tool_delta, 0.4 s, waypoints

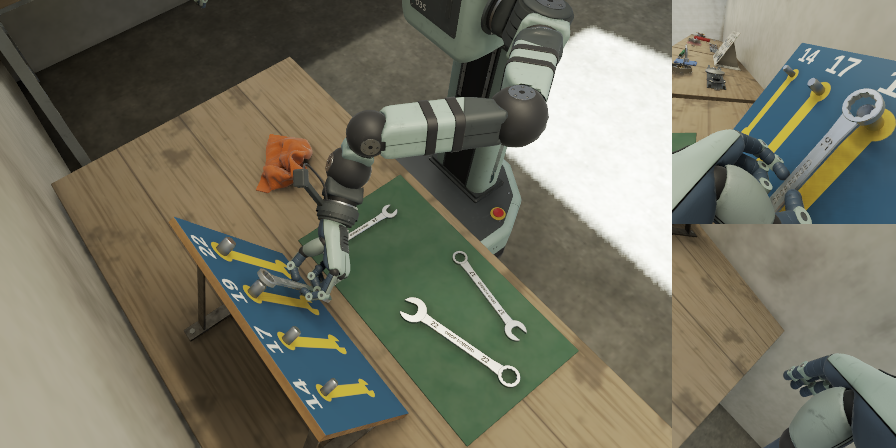R -252 689 962, 0 100 0, -81 0 -58, 81, tips 13 -10 103, 18 89 104, 3 90 105, -11 90 102. L -94 772 362, -75 46 -48, -56 -4 83, 6, tips 15 -26 90, 16 -52 92, 5 -37 56, -8 -32 49. Base. Camera 918, -4 85 52, 100 4 0

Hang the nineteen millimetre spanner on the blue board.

R500500500 L500499513500500501494t501491496i501509495m500500500r500500501 B500500500
